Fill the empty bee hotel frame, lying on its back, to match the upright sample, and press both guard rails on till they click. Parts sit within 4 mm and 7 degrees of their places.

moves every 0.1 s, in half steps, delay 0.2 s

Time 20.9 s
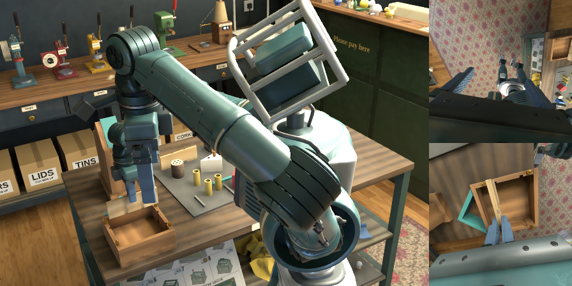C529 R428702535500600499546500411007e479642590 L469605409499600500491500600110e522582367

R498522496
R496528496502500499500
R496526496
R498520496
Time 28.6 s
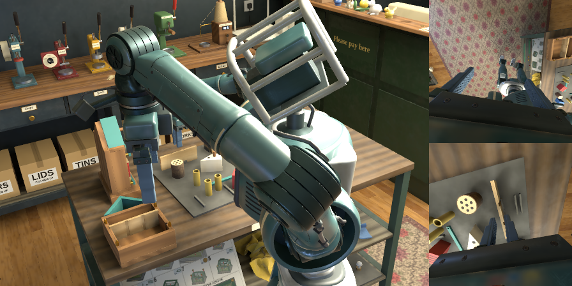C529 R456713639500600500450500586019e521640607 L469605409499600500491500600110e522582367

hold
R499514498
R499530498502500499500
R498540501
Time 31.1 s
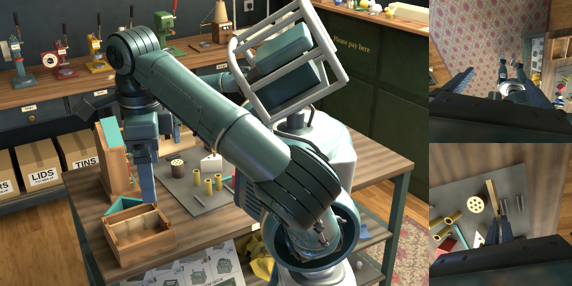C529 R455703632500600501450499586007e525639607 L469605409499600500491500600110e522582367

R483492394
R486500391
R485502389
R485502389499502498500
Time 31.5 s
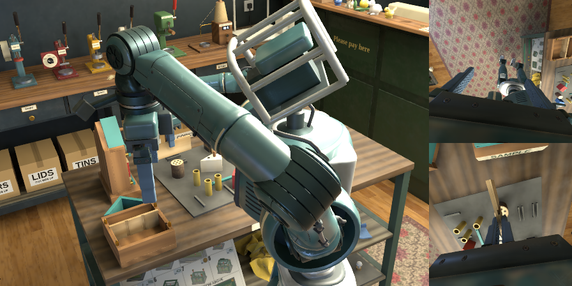C529 R451701607500600501450499587007e525640607 L469605409499600500491500600110e522582367

R483502390
R483502390
R483502390
R483502390498502501500
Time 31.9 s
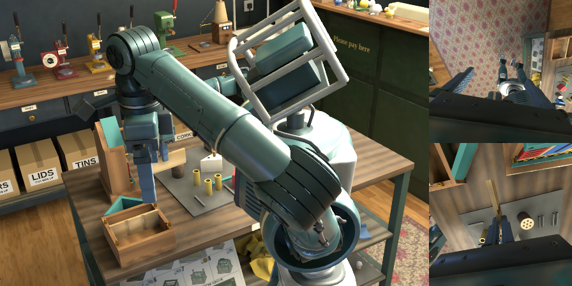C529 R447701586500600501451499587007e518640607 L469605409499600500491500600110e522582367

R484502392
R484502392e428502482
R484502392499502498500e422500474
R481500391e419504467
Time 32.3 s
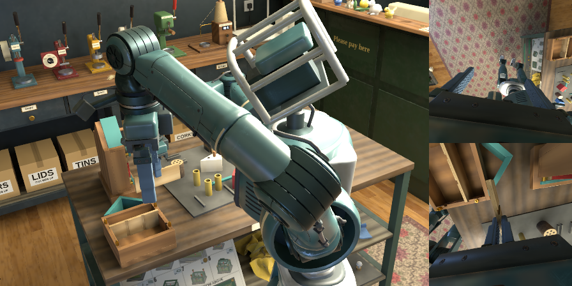C529 R443702562500600500452500588007e505641604 L469605409499600500491500600110e522582367

R484502392e418504461
R483502390
R484500392501502502500
R484500396
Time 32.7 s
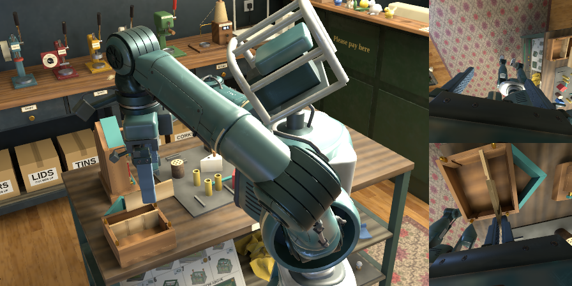C529 R439702535501600500453500588007e486642595 L469605409499600500491500600110e522582367

R486502418
R490502445
R497500472
hold
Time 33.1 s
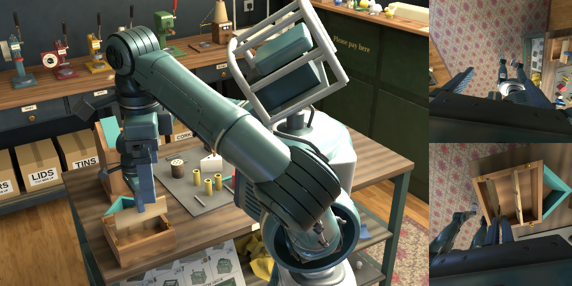C529 R436702519500600501454499589007e473643584 L469605409499600500491500600110e522582367

R500500500
hold
R500504500
R499520498
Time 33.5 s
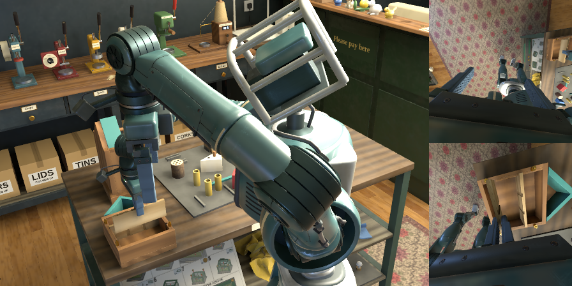C529 R436702518500600500454500589007e472643583 L469605409499600500491500600110e522582367

R499538498498502501500
R497534499
R498520501
R500516500
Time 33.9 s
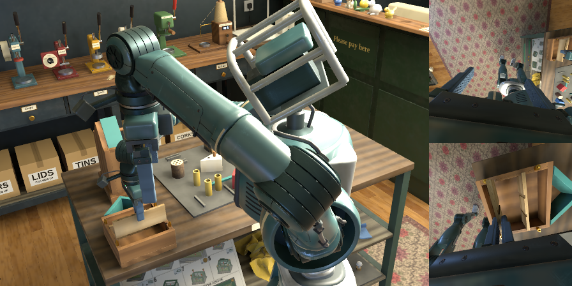C529 R436709518500600500455500589007e472646583 L469605409499600500491500600110e522582367

R500516500
R500510500
R500504500
hold
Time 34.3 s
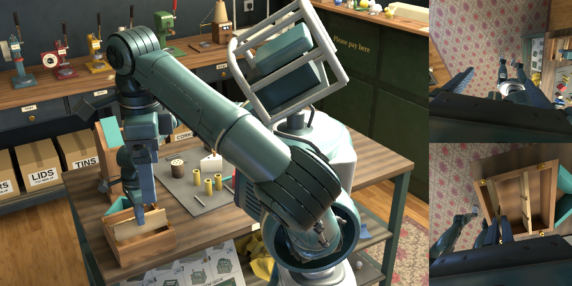C529 R436711518500600500455500589007e472647583 L469605409499600500491500600110e522582367

hold
R499522498
R499542498
R499550498e497514495
R499546498e497510495
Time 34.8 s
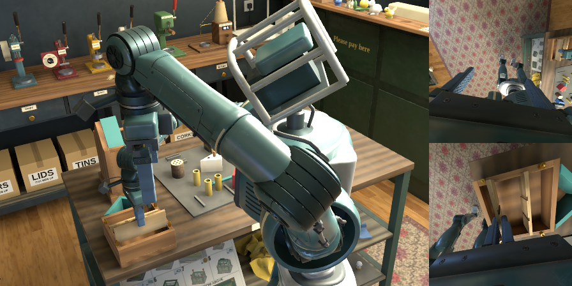C529 R436716518500600500454500589007e472649582 L469605409499600500491500600110e522582367

R499528498
hold
hold
hold
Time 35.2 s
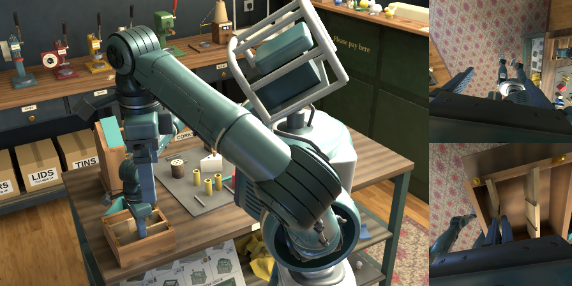C529 R436722518499600500454500589007e472651582 L469605409499600500491500600110e522582367

R500500500499500498510
R500500500499500498508
R500500500500500500500
hold
R500488500
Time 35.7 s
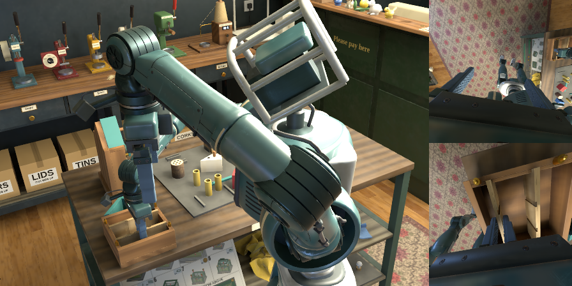C529 R436722518500600500454500589015e472651582 L469605409499600500491499600110e522582367

R500468500
R505452511500500500520
R514448529
R523456551
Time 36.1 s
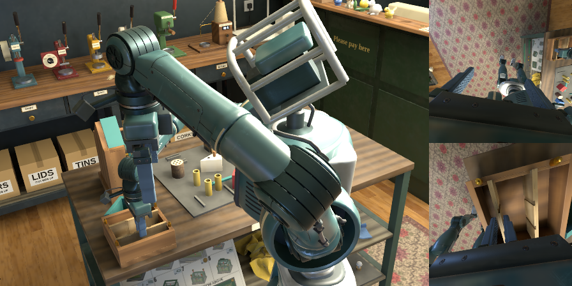C529 R436718518500600499454500589015e473648583 L469605409499600500491500600110e522582367

R532476573
R539492588
R543502595
R545504598
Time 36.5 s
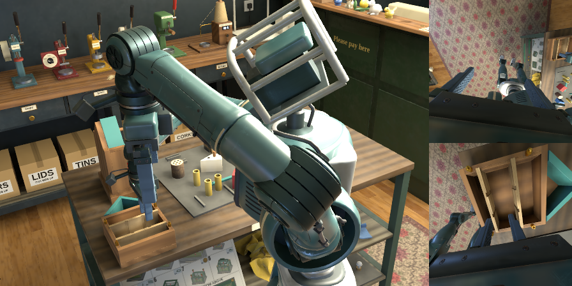C529 R443710534499600499454500589035e486645594 L469605409499600500491499600110e522582367

R545504598499502498500
R544506597
R544506597
R544504597
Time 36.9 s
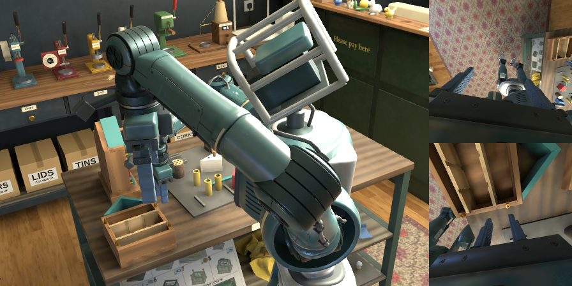C529 R451711553500600499455501589035e508643604 L469605409499600501491499600110e522582367

R544504597
R544504597e589490507
R541504596500502500500e583492501
R541504596e576490496
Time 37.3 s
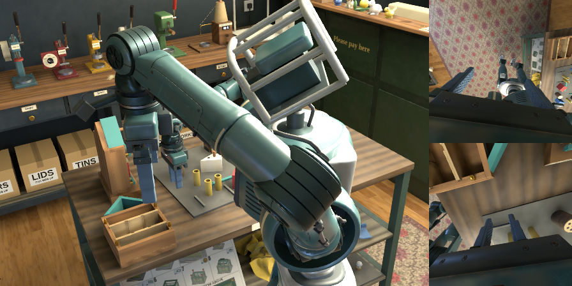C529 R463712577500600499455501589035e528639607 L469605409499600501491499600110e522582367

R541506596e564490493
R537506582
R529502562
R517502538
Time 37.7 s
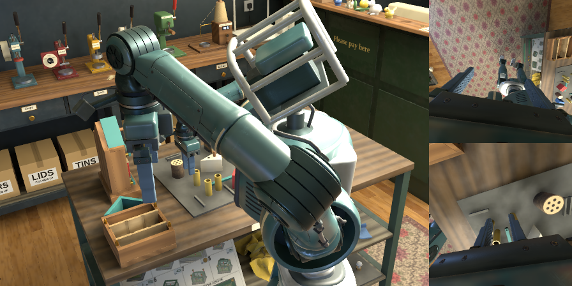C529 R472713597500600499456501590035e543637606 L469605409499600500491500600110e522582367

hold
R501500502
hold
hold
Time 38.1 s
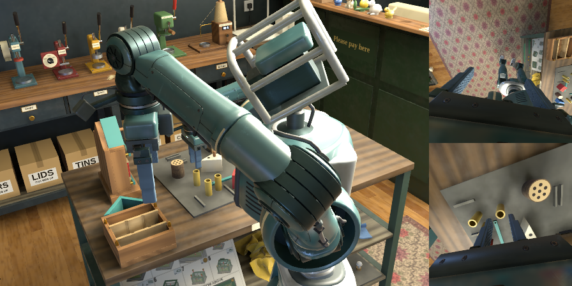C529 R474713602500600500456501590035e545637605 L469605409499600500491500600110e522582367

R497518499
R497534499503500501500
R499538498
R500534500
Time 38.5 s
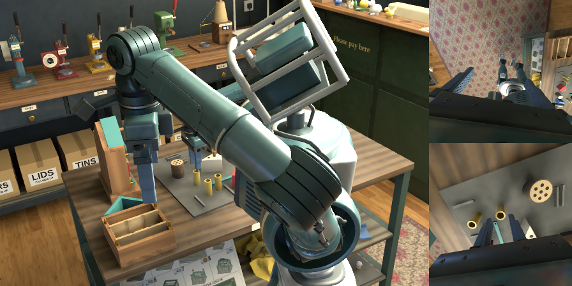C529 R474717601500600501456499590035e544637606 L469605409499600500491500600110e522582367

R500520500
R500506500
hold
R500500500500502500465
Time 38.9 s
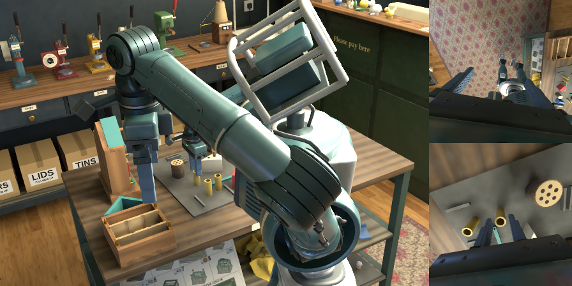C529 R474721601500600501456499590035e542637606 L469605409499600500491500600110e522582367

hold
hold
hold
R500496500
R500478500
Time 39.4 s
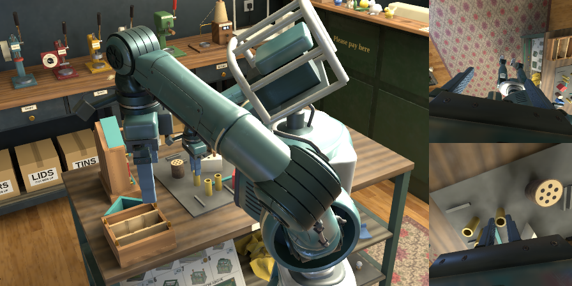C529 R474721601500600501456499590023e542637606 L469605409499600500491500600110e522582367

R500458500
R499438494e521506496
R497426486
R494426470
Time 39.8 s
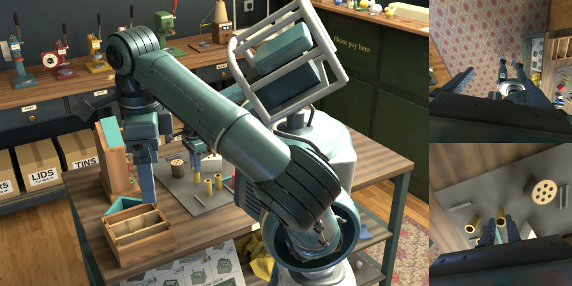C529 R474715601500600501456499590023e545637605 L469605409499600500491500600110e522582367

R488436450501498497500
R479456428
R475476410
R473492402
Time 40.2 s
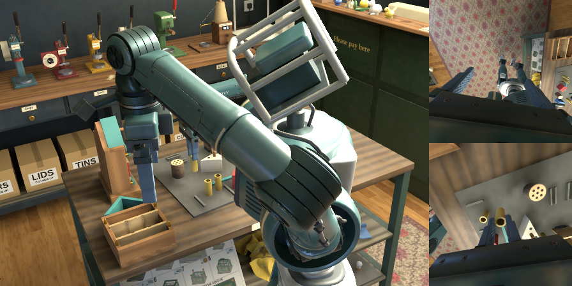C529 R471699590500600501456499590023e543637606 L469605409499600500491500600110e522582367

R474498399
R473502397498498501500
R472504395
R471504396
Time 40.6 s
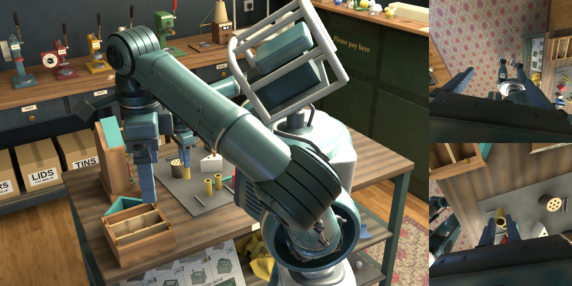C529 R465698571500600501456499590023e527638607 L469605409499600500491500600110e522582367

R471502398
R473502397
R473502397e389510461
R471502398500498500500
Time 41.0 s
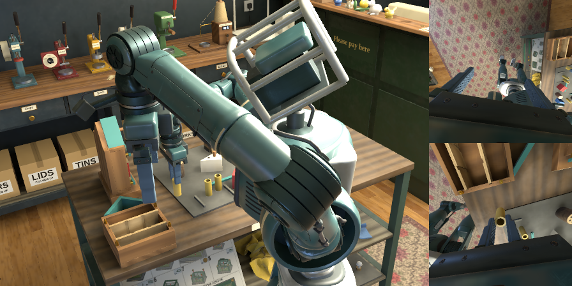C529 R459699548500600500455500589023e504642603 L469605409499600500491500600110e522582367

R472502404
R479502423
R485502447
R493500472
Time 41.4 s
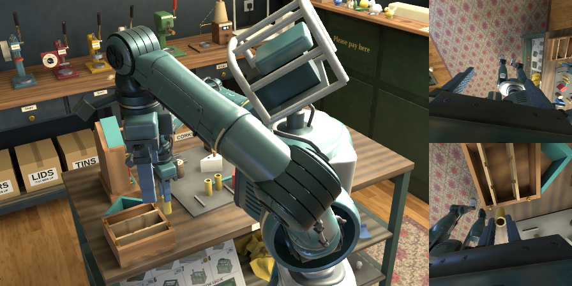C529 R452699525501600500454500589023e483644593 L469605409499600500491500600110e522582367

hold
hold
hold
R499512498
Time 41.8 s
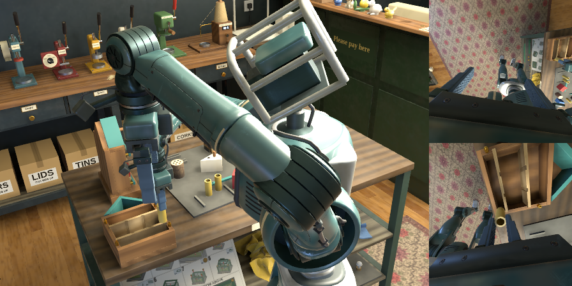C529 R451699521500600500455500589023e480645590 L469605409499600500491500600110e522582367

R498524496501500502500
R499528498
R500524500
R499518503
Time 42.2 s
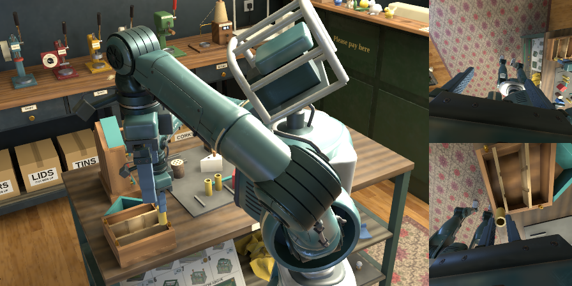C529 R451703521500600500454500589023e480646590 L469605409499600500491500600110e522582367

R497512504
R496514502
R500520500
R502530499
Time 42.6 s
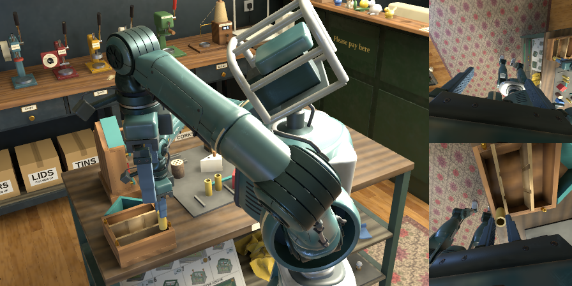C529 R451707522500600500454499589023e480648590 L469605409499600500491500600110e522582367

R503538501
R503540501e499506498
R500536500e500508500
R499520498e500508500
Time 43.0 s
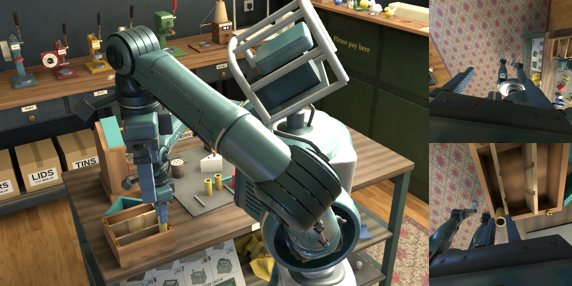C529 R451714522500600501454499589023e480650590 L469605409499600500491499600110e522582367

Re500502500
hold
hold
R501500502500500500510
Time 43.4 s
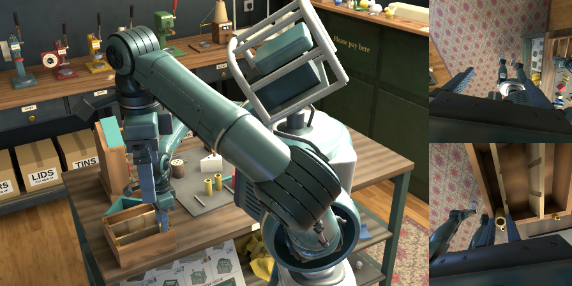C529 R451717521499600500454499589023e480651589 L469605409499600500491500600110e522582367

R501500502500500500508
hold
hold
R500498500499500498492
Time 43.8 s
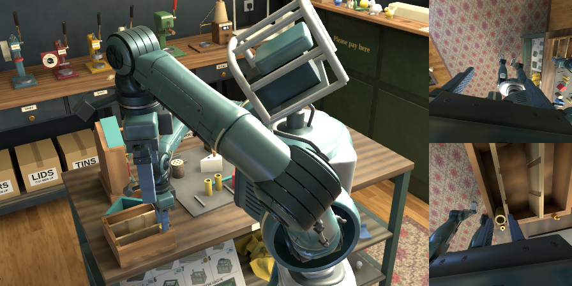C529 R451717522499600500454499589031e480651590 L469605409499600500491500600110e522582367

R503480505500502500500
R506462517500506500500
R516462546500512500500
R527474576500520500500
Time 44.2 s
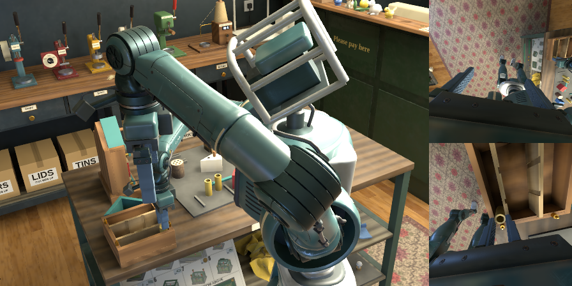C529 R452714523500600500455500589023e482649591 L469605409499600500491500600110e522582367

R533486593500524500500
R537496600499526498500
R538500602499526498500
R538500602500526500500
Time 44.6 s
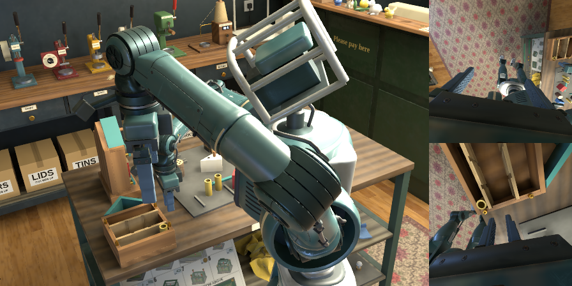C529 R459709542500600500472500596023e502644603 L469605409499600500491499600110e522582367

R536500603500528500500
R536500603500528500500
R537500605500528500500e604480502
R537500605500528500500e597488494
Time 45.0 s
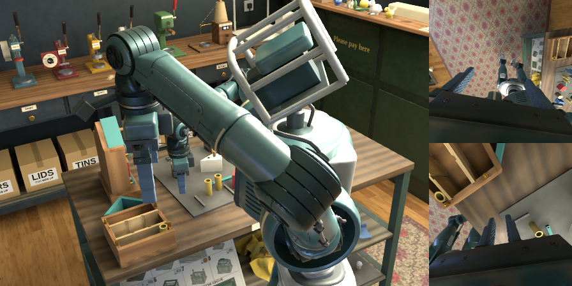C529 R467709565499600500492500600023e527638607 L469605409499600501491499600110e522582367

R536500603500528500500e581486488
R537502605499526498500e572484487
R537500605499526498500e560486486
R537500605500528500500e548490485
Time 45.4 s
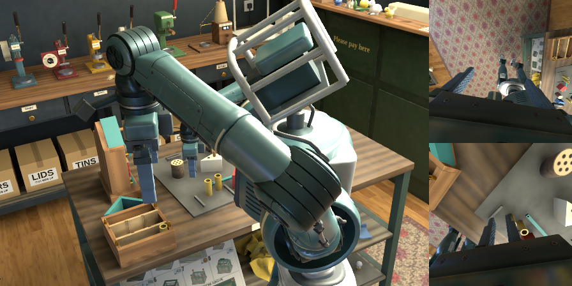C529 R475709585500600500511500599023e546635605 L469605409499600500491499600110e522582367

R536500603502528499500e538490487
R536500603502526499500e530496489
R534500604500526500500e521498492
R534502599500526500500e517502494
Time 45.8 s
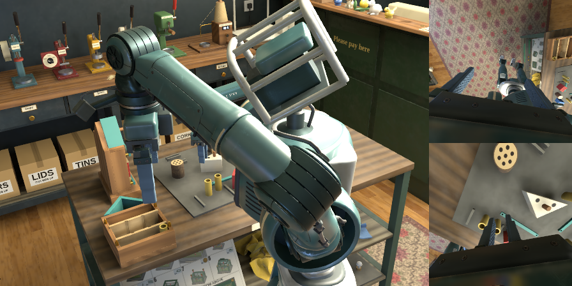C529 R483709608500600500531500595023e555633602 L469605409499600500491499600110e522582367

R529500580500522500500
R518500554500514500500
R507500528502506499500
hold
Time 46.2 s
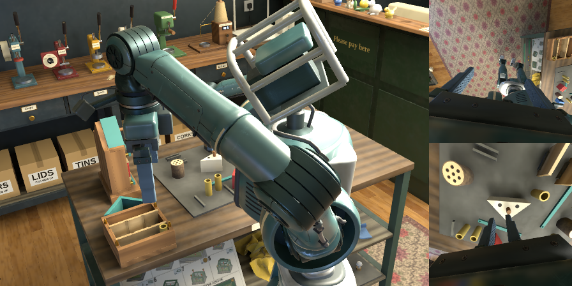C529 R491709628500600499548501588023e557633602 L469605409499600500491500600110e522582367

hold
hold
R500520500503500501500
R500540500
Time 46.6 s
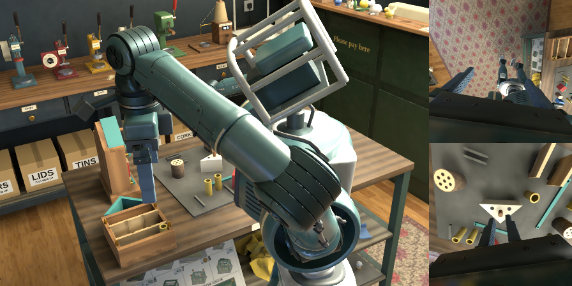C529 R491709629500600500548500588023e557633602 L469605409499600500491500600110e522582367

R500546500502500499500
R501540502
R502524499
hold
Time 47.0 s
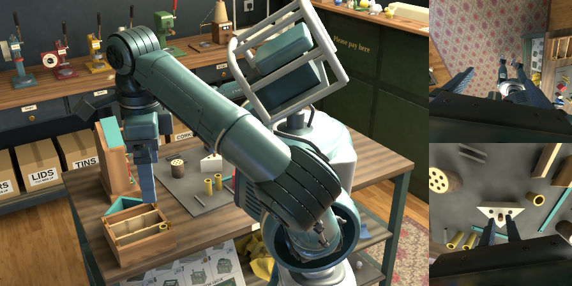C529 R491716629500600501548499588023e554634603 L469605409499600500491500600110e522582367

hold
R500500500500500500477
hold
hold
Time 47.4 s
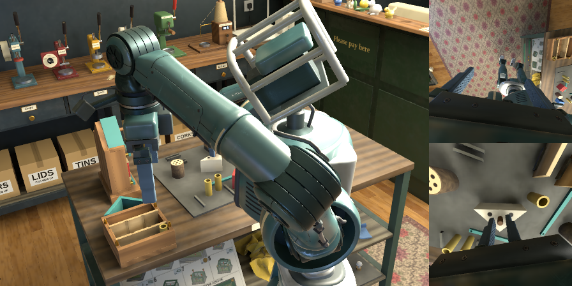C529 R491718629500600501548499588020e554634603 L469605409499600500491499600110e522582367

hold
R500496500
R500476500e512506496
R500454500e517500494
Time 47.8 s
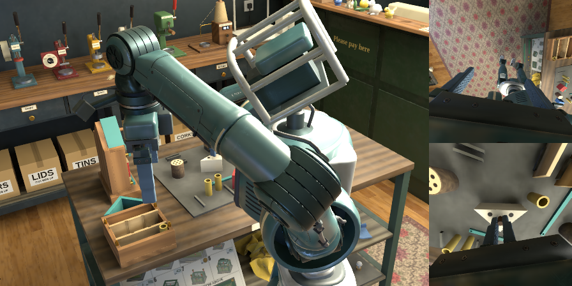C529 R491718629500600501548499588011e554634603 L469605409499600500491500600110e522582367

R499434498500498500500e519494493
R496422496500492500500
R486420485500484500500
R479430475500474500500
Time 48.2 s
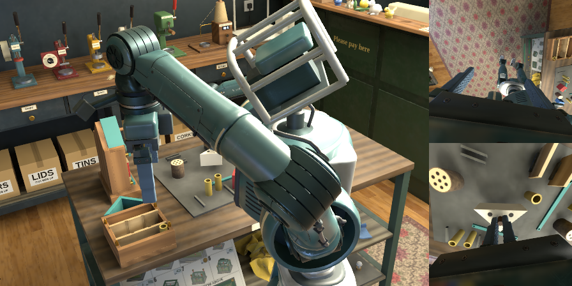C529 R491707629500600501547499588011e558633601 L469605409499600500491500600110e522581366

R471456470500468500500
R467482465500464500500
R466496463500462500500
R464500464500462500500
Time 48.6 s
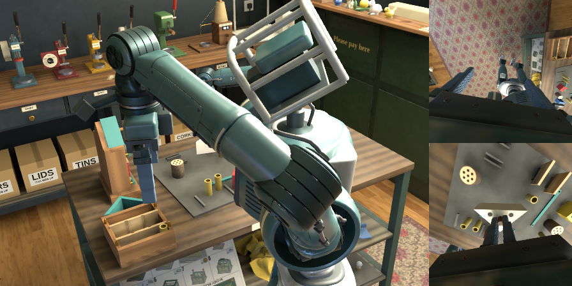C529 R484695622500600501525499597011e556632602 L469605409499600500491500600110e522582366

R464500464500462500500e478512509
R466502463500462500500
R466502463500462500500
R467500465498462501500
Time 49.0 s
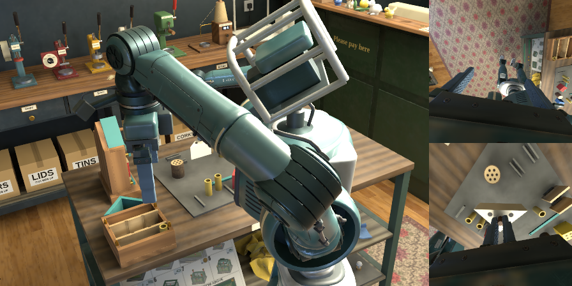C529 R477695615500600501499499600011e550634604 L469605409499600500491500600110e522582367

R467500465498462501500
R466500463501462502500
R466500463501462502500
R466500463500462500500
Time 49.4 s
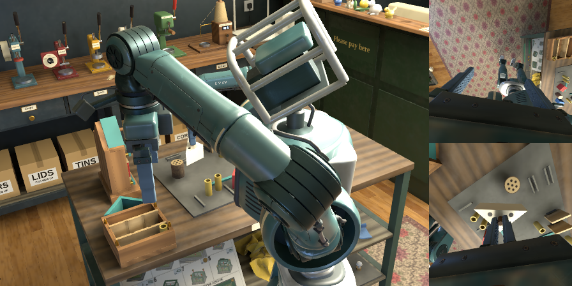C529 R470695608500600501471499596011e544634606 L469605409499600500491500600110e522582367

R466500463500462500500
R467500465500462500500
R467500465500462500500
R466500463500464500500
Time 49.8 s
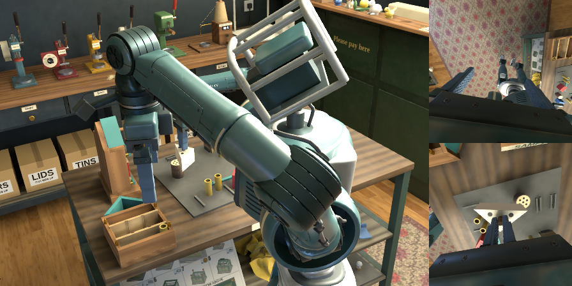C529 R461695599499600501441499581011e536636607 L469605409499600500491500600110e522582367

R466500463500464500500
R467500465500462500500
R467500465500462500500
R466500463500462500500
